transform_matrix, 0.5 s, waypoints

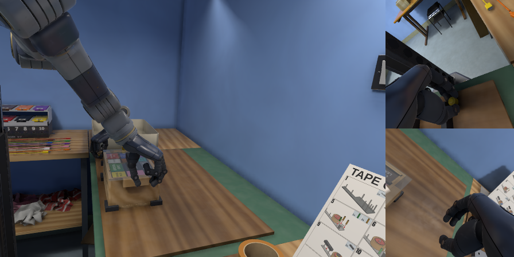R 319 -267 165, 0 0 -100, 100 1 0, 24, tips 15 27 124, 24 66 125, 6 66 125, -10 40 66, -21 39 60. L 232 374 27, 0 0 -100, 97 25 0, 10, tips 15 -32 125, 24 -56 126, 6 -57 125, -10 -40 66, -22 -39 59. Base. Camera 172 -905 462, 38 90 -22, 92 -38 8
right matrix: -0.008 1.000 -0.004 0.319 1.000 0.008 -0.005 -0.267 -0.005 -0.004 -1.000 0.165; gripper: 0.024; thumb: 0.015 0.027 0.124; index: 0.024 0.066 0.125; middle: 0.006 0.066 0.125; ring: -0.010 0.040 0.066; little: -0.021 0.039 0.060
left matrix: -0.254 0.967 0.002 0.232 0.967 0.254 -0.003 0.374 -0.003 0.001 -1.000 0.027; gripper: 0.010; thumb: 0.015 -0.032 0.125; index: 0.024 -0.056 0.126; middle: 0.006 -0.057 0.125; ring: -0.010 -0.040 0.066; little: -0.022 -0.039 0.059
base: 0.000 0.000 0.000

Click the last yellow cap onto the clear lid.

right gripper: 0.023; index: 0.024 0.065 0.125; little: -0.021 0.039 0.059
left matrix: -0.253 0.967 0.001 0.232 0.967 0.253 -0.003 0.374 -0.003 0.000 -1.000 0.075; gripper: 0.000; thumb: 0.016 -0.047 0.121; index: 0.022 -0.049 0.123; middle: 0.006 -0.051 0.122; ring: -0.010 -0.040 0.061; little: -0.021 -0.040 0.056
